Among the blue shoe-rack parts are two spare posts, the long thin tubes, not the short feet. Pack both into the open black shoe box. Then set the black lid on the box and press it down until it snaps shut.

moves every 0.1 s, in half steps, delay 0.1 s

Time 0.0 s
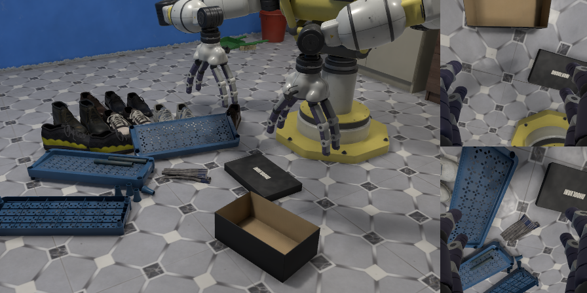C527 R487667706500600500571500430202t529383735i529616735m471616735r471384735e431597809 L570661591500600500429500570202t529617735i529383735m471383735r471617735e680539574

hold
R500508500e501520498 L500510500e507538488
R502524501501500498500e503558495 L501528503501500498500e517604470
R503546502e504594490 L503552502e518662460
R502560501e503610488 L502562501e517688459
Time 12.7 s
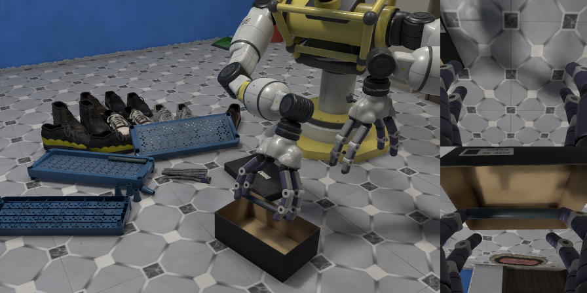C527 R534708551469590469571500429174t529399734i529599734m471588736r471412736e514644685 L625678586500600500586500551202t529617735i529383735m471383735r471617735e741605571

R501590498498498499500t500504501i500492502m500502500r500498500
R502594501t500509502i500488502m500495501r500505501
R502588501t500513502i500482502m500489501r500511501
R503568499t500514502i500481502m500488501r500512501
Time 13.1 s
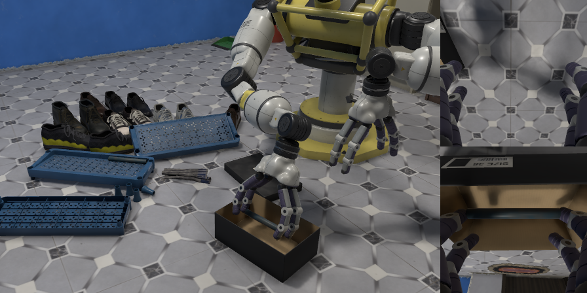C527 R534729551470590470571500430173t529399735i529597734m471586736r471414736e519651687 L625678586501600500586500551202t529617735i529383735m471383735r471617735e741604571

R503552499
R502538501m500497500
R499528502t500510502i500485502m500503500r500497500
R500518500t500507501i500489502m500507499r500493499
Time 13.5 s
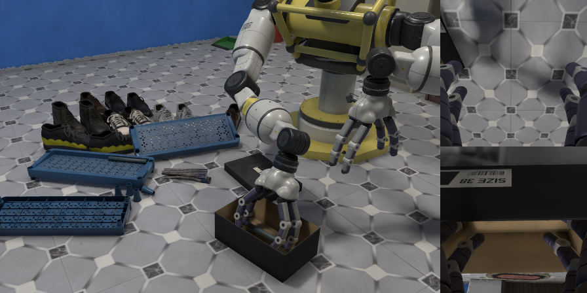C527 R535738551470590469571500430173t529399735i529597734m471579737r471421737e521654688 L625678586500600500586500551202t529617735i529383735m471383735r471617735e741604571

R500516500t500505501i500493502
Rt500502500i500497500m500499500r500501500
Rt500499500i500501500m500496501r500504501
Rt500497500i500502500m500498501r500502501
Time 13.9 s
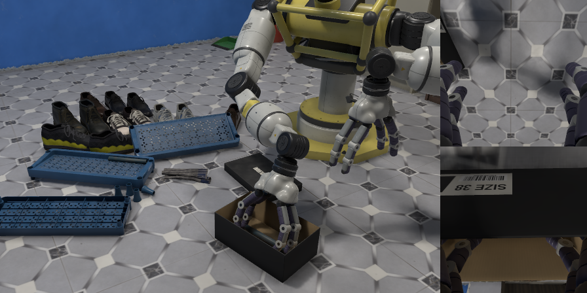C527 R535739551470590469571499430176t529398734i529599734m471582737r471418736e521655688 L625678586500600500586500551202t529617735i529383735m471383735r471617735e741604571

Rt500496500i500504500m500503500r500497500
Rt500490500i500516500m500523499r500477499
Rt500491500i500516500m500528498r500471498
Rt500495500i500508500m500523498r500477498
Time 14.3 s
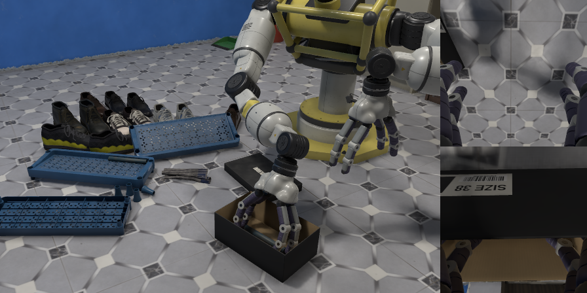C527 R535740551470590469571499430202t529387734i529614734m471602736r471398736e521655688 L625678586500600500586500551202t529617735i529383735m471383735r471617735e741604571

Rt500499500i500498500
Rm500504499
Ri500499500r500498499
Rt500501500
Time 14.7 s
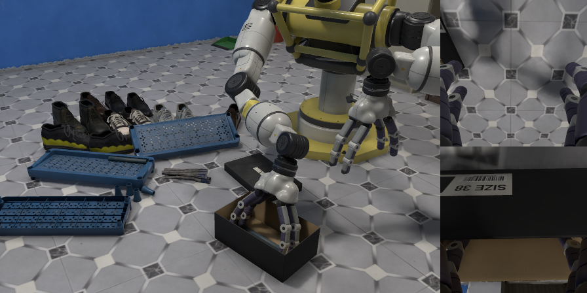C527 R535740551470590469571499430201t529386734i529612734m471612735r471388735e521655688 L625678586500600500586500551202t529617735i529383735m471383735r471617735e741604571

hold
hold
R500490500
R500476500
R500450500e484478492
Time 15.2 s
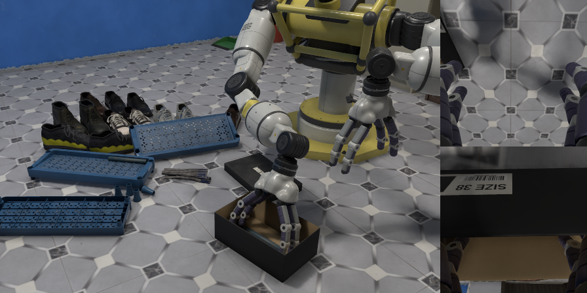C527 R535737551470590468571499430200t529387734i529613734m471612735r471387734e520655688 L625678586500600500586500551202t529617735i529383735m471383735r471617735e741604571

R500428500502500501500
R500404500
R500392500
R486394510503500499500
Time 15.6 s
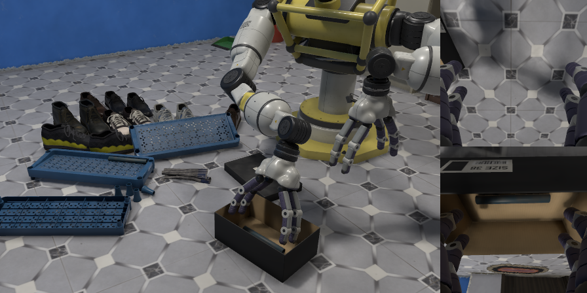C527 R535717551470590468572499430200t529387734i529613734m471612735r471387734e515649687 L625678586500600500586500551202t529617735i529383735m471383735r471617735e742604571

R469400523503498499500
R443432545506494499500e423488525 L500500500
R424468561506492499500e407504543
R407490571506492499500e400516560
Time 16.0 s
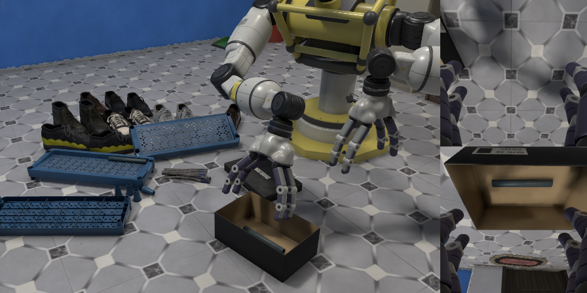C527 R523705561471590468575500434200t529387734i529613734m471613735r471387734e500647692 L625678586500600500586500551202t529617735i529383735m471383735r471617735e742605571

R408496574507492497500e406518566
R409496573507490497500e412512568
R409502573507490497500e417510568
R405502575507492497500
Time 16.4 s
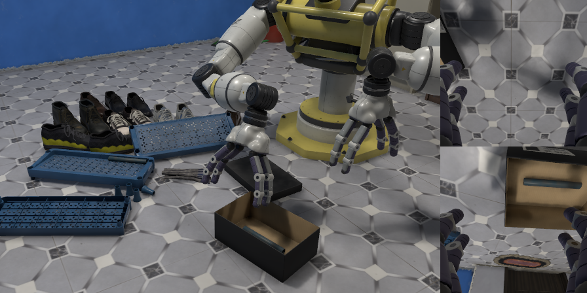C527 R507704574474591467579500439200t529387734i529613734m471613735r471387734e481651707 L625678586500600500586500551202t529617735i529383735m471383735r471617735e742604571

R408500574508492498500
R407500576508490498500
R409498573507490497500
R408500574507492497500
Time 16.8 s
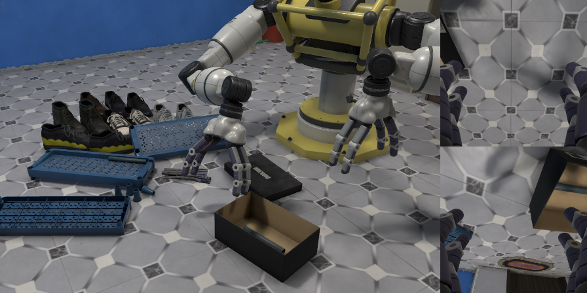C527 R486704591478592468584501446200t529387734i529613734m471613735r471387734e465652723 L625678586500600500586500551202t529617735i529383735m471383735r471617735e742604571

R407500576507492497500
R408500574506490499500e440488580
R405498575506490499500e441484581
R408500574507490497500e447484580
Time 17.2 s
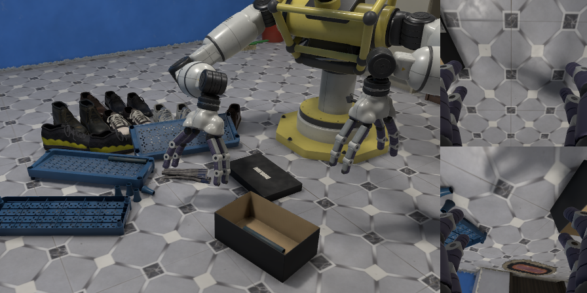C527 R468703607482593469588501452200t529387734i529613734m471613735r471387734e453651741 L625678586500600500586500551202t529617735i529383735m471383735r471617735e742604571

R411500574507492497500e454486580
R411500574506492499500e457484579
R411498574506490499500
R409498573506490499500
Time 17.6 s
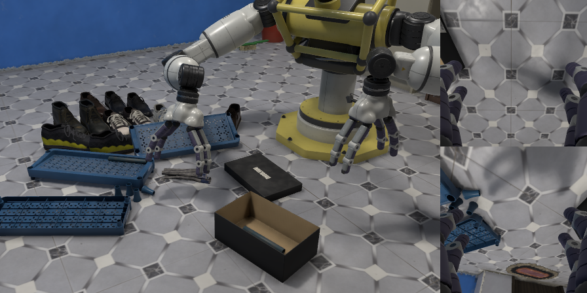C527 R450703622485594471591502459200t529387734i529613734m471613735r471387734e443648759 L625678586500600500586500551202t529617735i529383735m471383735r471617735e742604571

R408498574504492498500
R409496573504492498500
R410498575504492498500
R412498572506490499500
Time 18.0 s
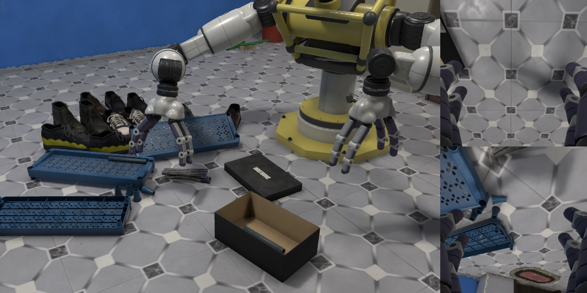C527 R431703637489595471594501466200t529387734i529613734m471613735r471387734e437644775 L625678586500600500586500551202t529617735i529383735m471383735r471617735e742605571

R411500574506490499500
R412500572504492498500
R410500575503492499500e484470566
R412502572503492499500
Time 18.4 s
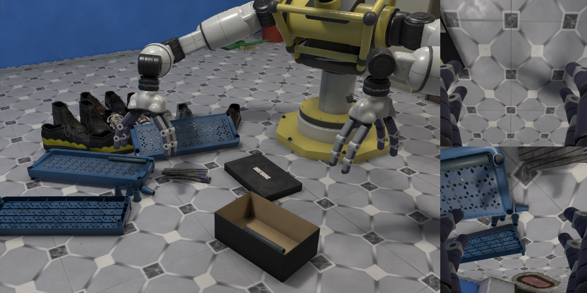C527 R416703651492596473596500472200t529387734i529613734m471613735r471387734e434639790 L625678586500600500586500551202t529617735i529383735m471383735r471617735e742604571

R411508574504492500500
R412524572506492499500
R419534567504492500500
R430542558503494499500
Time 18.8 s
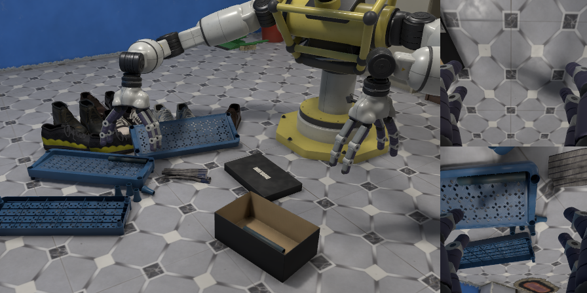C527 R398707665495597475598500480200t529387734i529613734m471613735r471387734e432636800 L625678586500600500586500551202t529617735i529383735m471383735r471617735e742604571

R449546543502496501500
R467540526
R480528516502500504500
R492512505
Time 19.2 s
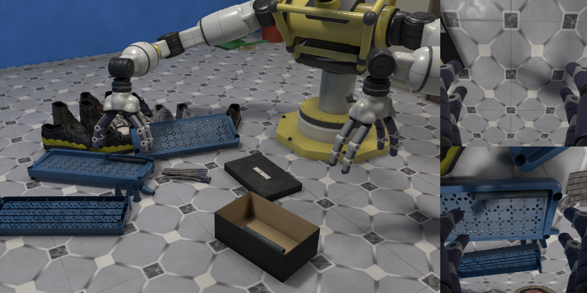C527 R389715672496597476598499482200t529387734i529613734m471613735r471387734e433637803 L625678586500600500586500551202t529617735i529383735m471383735r471617735e742604571

R499504502
hold
hold
R497506501
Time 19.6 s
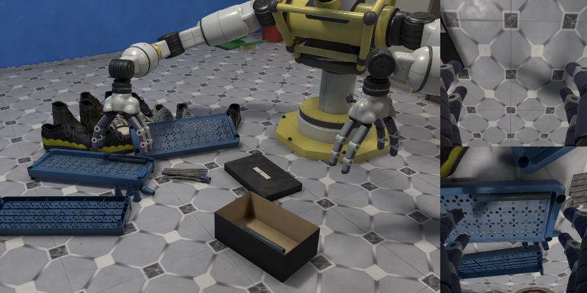C527 R390715672495597476598500482200t529387734i529613734m471613735r471387734e433637804 L625678586500600500586500551202t529617735i529383735m471383735r471617735e741604571

R494516501
R491532506500498500500
R487544509
R486542510
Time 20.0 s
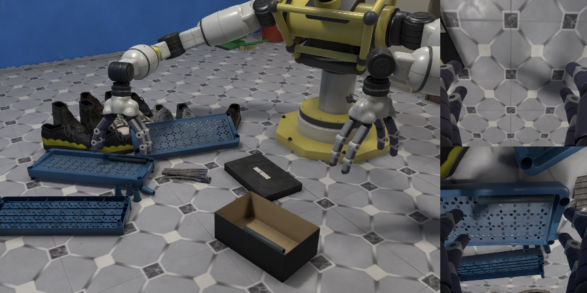C527 R387722674496597476599500483200t529387734i529613734m471613735r471387734e434639803 L625678586500600500586500551202t529617735i529383735m471383735r471617735e741604571

R491534506497498501500e500504507
R495522504
R499518502
R500516500
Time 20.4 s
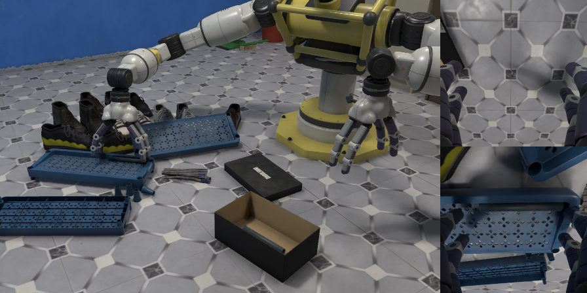C527 R387727674496597475599500484200t529387734i529613734m471613735r471387734e434640804 L625678586500600500586500551202t529617735i529383735m471383735r471617735e741605571

R500512500
R497508501
R494506501i500499501
R489504502
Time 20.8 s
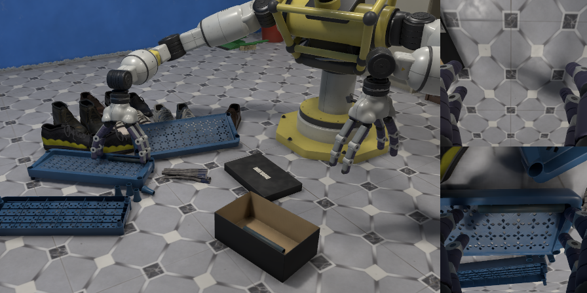C527 R386728674497597475599499484202t529387734i529615734m471613735r471387734e434640804 L625678586500600500586500551202t529617735i529383735m471383735r471617735e741605571

R486504503i500497501
R483502504
R482502503i500496501
R482500503i500496501
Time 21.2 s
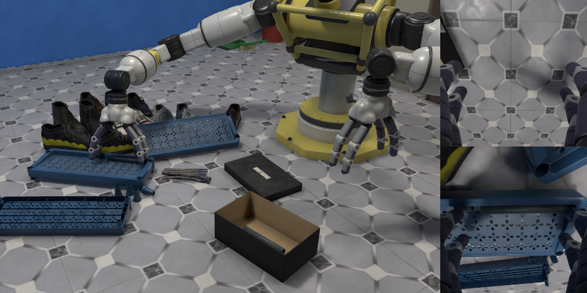C527 R383728675497597475599499484201t529387734i529614734m471613735r471387734e434640803 L625678586500600500586500551202t529617735i529383735m471383735r471617735e741605571

R485500502
R487500501
R492500502i500498501
R497498501
